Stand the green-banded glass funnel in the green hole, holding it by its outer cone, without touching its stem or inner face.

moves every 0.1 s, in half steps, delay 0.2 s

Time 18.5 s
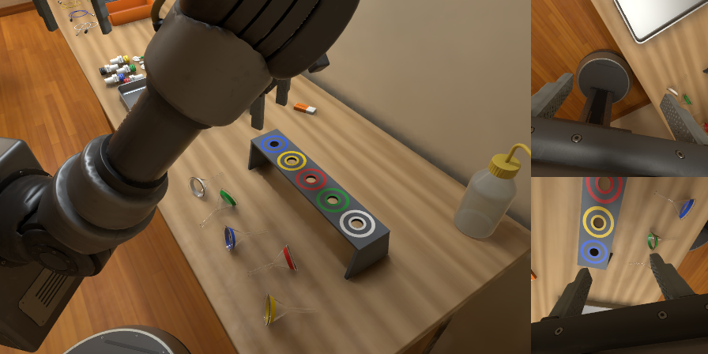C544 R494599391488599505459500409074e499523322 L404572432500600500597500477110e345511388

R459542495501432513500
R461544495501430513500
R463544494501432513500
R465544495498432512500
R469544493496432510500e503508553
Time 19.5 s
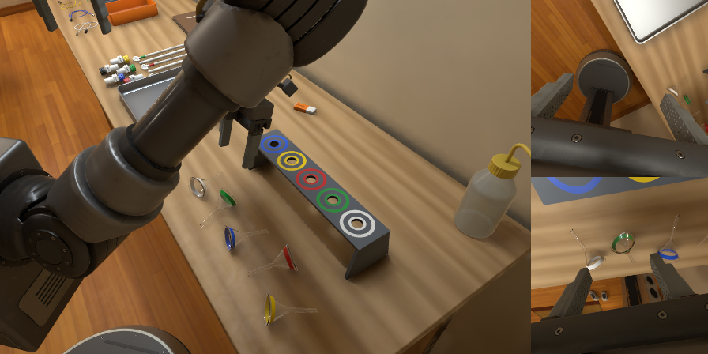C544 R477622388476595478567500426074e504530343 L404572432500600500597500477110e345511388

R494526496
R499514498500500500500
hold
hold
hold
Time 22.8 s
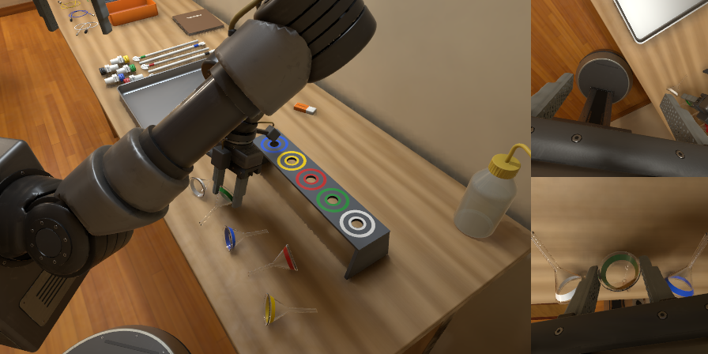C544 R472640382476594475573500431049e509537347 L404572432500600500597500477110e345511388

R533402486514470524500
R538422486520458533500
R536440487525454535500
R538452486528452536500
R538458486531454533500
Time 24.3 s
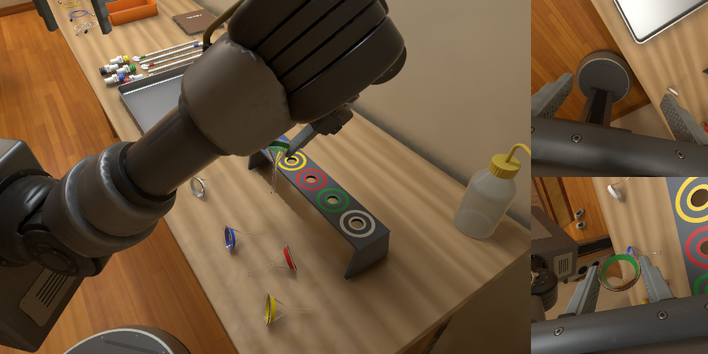C544 R499602372431572495564564543049e504528323 L404572432500600500597500477110e345511388

R540494486540454522500
R540496486538454523500e494504570
R537498485538450523500e506514550
R537502485537450521500e515520531
R532504484537450517500e521524513
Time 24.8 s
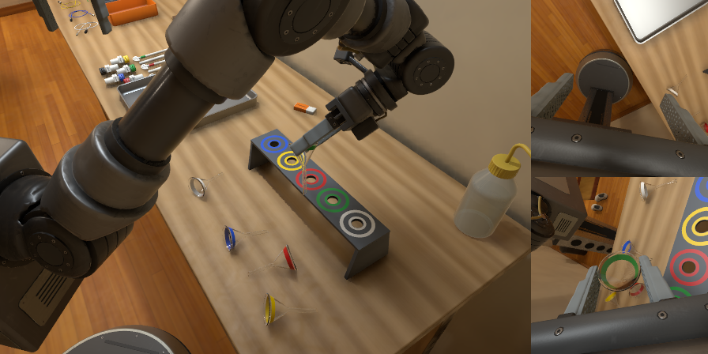C544 R510600369421560488526552581049e501526341 L404572432500600500597500477110e345511388

R531506487537450515500e525528503
R528508488538450514500e528532495
R524510490538450514500e526530496
R520512492538456514500e527530491
R515512494534462514500e525528492
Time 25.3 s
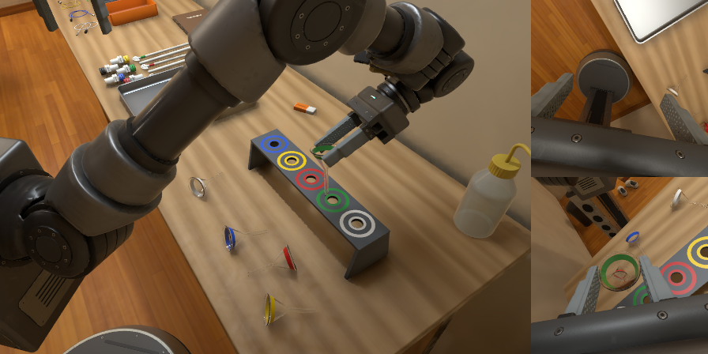C544 R518601365422555471481524595049e507533343 L404572432500600500597500477110e345511388

R509512496524474512500
R506512498514484507500
hold
R500502500503498501500
hold
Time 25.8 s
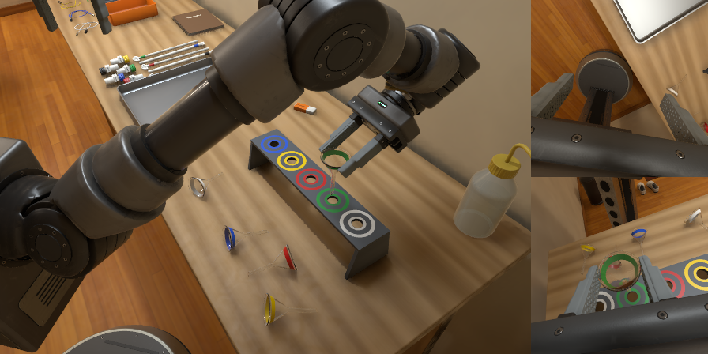C544 R521605364425555464457501590049e510538342 L404572432500600500597500477110e345511388

hold
R502510504
R503522507
R505540507
R503552503
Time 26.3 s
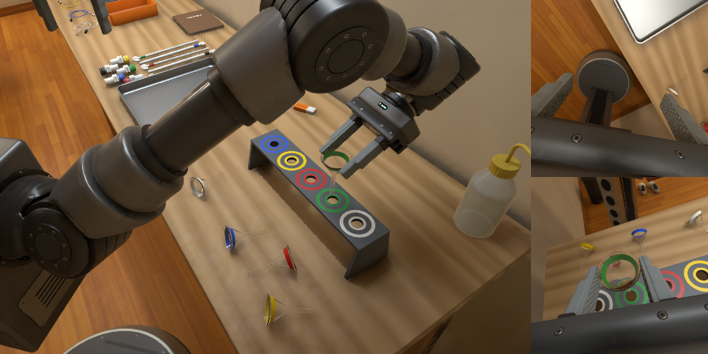C544 R521606365425555464457500590049e511539343 L404572432500600500597500477110e345511388

R500560500
R500560500
R500552500
R500542500
R498528501e500510520
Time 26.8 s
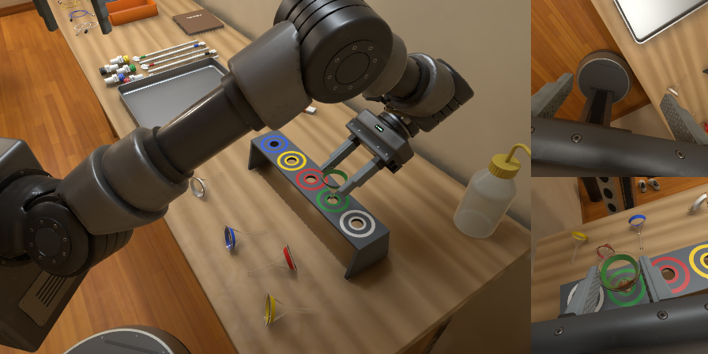C544 R522619365425555464457500590049e514546348 L404572432500600500597500477110e345511388

R498518501e498504516
Re498500510
hold
R500500500
hold
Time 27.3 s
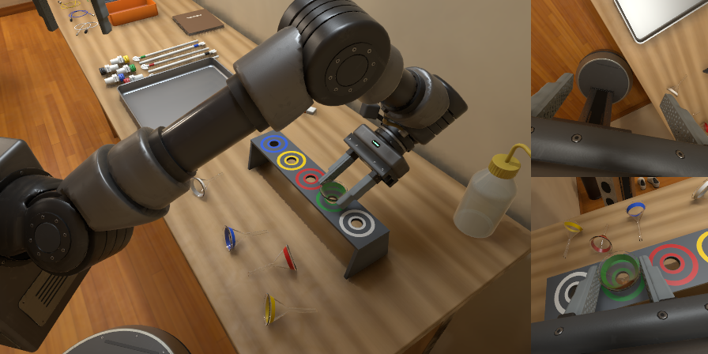C544 R522624365425555464457500590049e514548351 L404572432500600500597500477110e345511388

hold
R500500500500500500519
hold
hold
hold
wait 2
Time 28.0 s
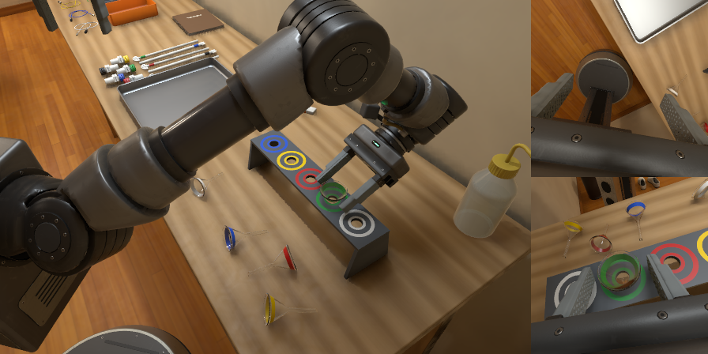C544 R522625365425555464457500590068e515548351 L404572432500600500597500477110e345511388

R500494500500500500512
R503482501
R506466504501500497500
R511448506503500492500
R516436508507500486500
R521430509509500479500
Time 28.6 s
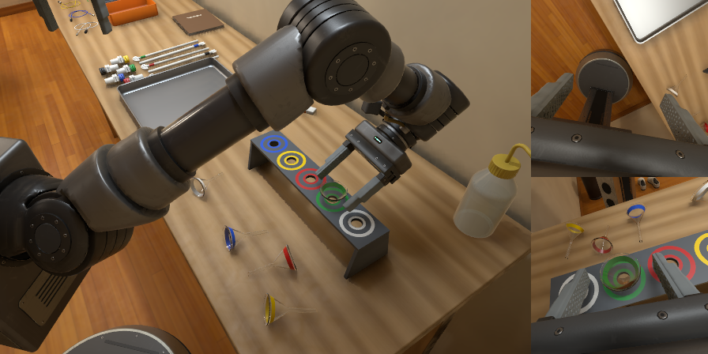C544 R523620366425556464457500590080e513545349 L404572432500600500597500477110e345511388

R524432512512500476500
R527432513512500476500
R522440512509498481500
R516456508504500490500
R509476505
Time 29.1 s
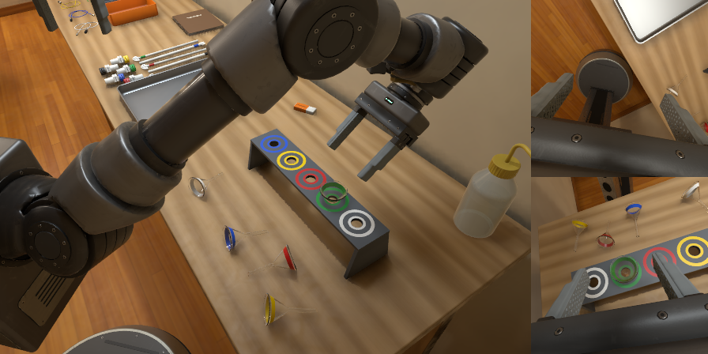C544 R529604368437571470457500590080e507534345 L404572432500600500597500477110e345511388

R505490502500500500500
hold
hold
hold
hold
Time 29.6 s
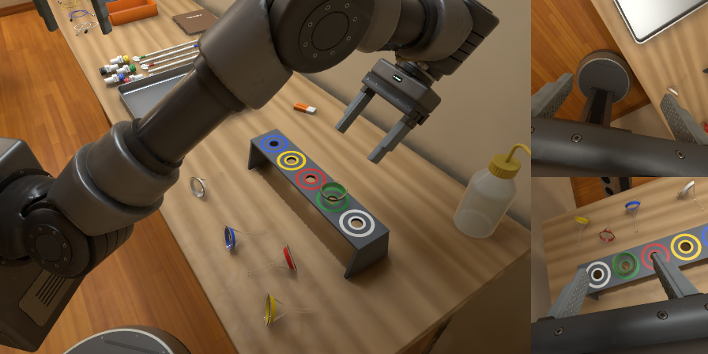C544 R531599369439574470457500590080e507533344 L404572432500600500597500477110e345511388

hold
hold
hold
hold
hold
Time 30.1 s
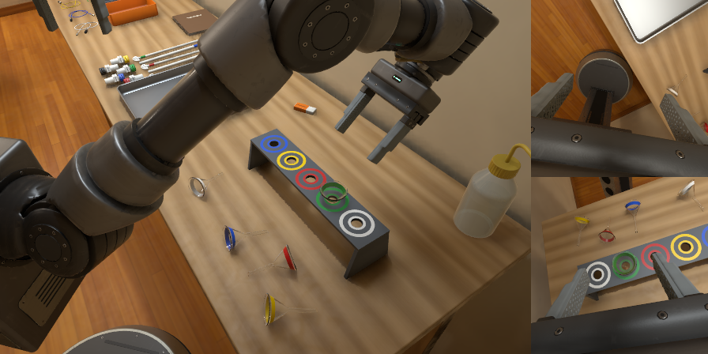C544 R530599369439573470457500590080e507533344 L404572432500600500597500477110e345511388

hold
hold
hold
hold
hold
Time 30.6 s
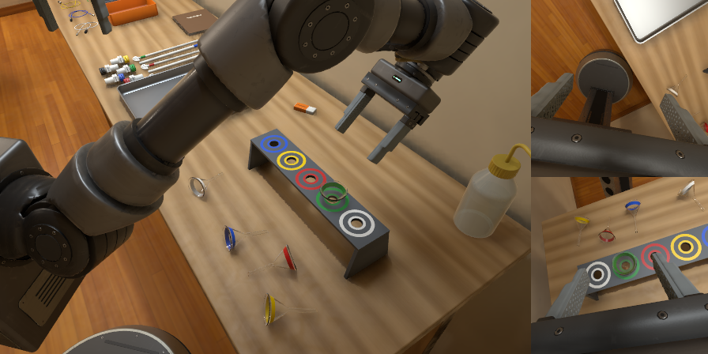C544 R530599369439573470457500590080e507533344 L404572432500600500597500477110e345511388

done
